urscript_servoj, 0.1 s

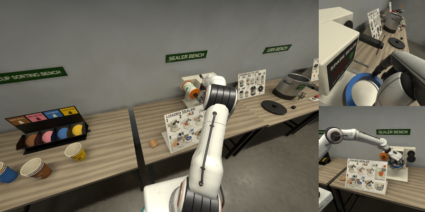R joints 31 45 70 -47 41 73, 735 -472 181, 28 3 -96, 10 -100 0, 79, tips 22 -3 177, 22 132 178, 9 64 89, -14 61 79, -31 59 72. Torso joints 556. Base. Camera 24 137 829, 72 -15 -67, -21 -98 0
servoj([0.5487, 0.7902, 1.2232, -0.8280, 0.7140, 1.2712])
rq_move(107)
set_thumb([0.022, -0.003, 0.177])
set_index([0.022, 0.132, 0.178])
set_middle([0.009, 0.064, 0.089])
set_ring([-0.014, 0.061, 0.079])
set_little([-0.031, 0.059, 0.072])
set_torso([0.556])
set_base([0.000, 0.000, 0.0000])

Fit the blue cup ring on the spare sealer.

servoj([0.5476, 0.8088, 1.2120, -0.8354, 0.7031, 1.2892])
rq_move(135)
set_thumb([0.022, 0.017, 0.179])
set_index([0.023, 0.113, 0.180])
set_ring([-0.015, 0.060, 0.079])
set_little([-0.030, 0.059, 0.072])
set_base([0.000, 0.000, 0.0002])
